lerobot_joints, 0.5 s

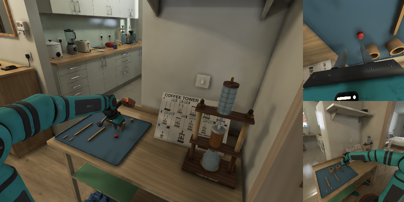R joints 14 -10 121 -8 49 20, 586 -155 83, 29 -18 -94, 50 87 -1, 41. Base. Camera -217 -338 676, 90 -1 -44, 1 -100 4
{"j1.pos": 13.9, "j2.pos": -9.7, "j3.pos": 121.2, "j4.pos": -8.0, "j5.pos": 49.3, "j6.pos": 19.8, "grip.pos": 37, "forward.pos": 0.0, "left.pos": 0.0, "turn_left.pos": 0.0}

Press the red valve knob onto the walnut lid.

{"j1.pos": 10.7, "j2.pos": -7.6, "j3.pos": 123.0, "j4.pos": -9.0, "j5.pos": 45.9, "j6.pos": 24.2, "grip.pos": 37, "forward.pos": -0.1, "left.pos": 0.1, "turn_left.pos": 0.0}
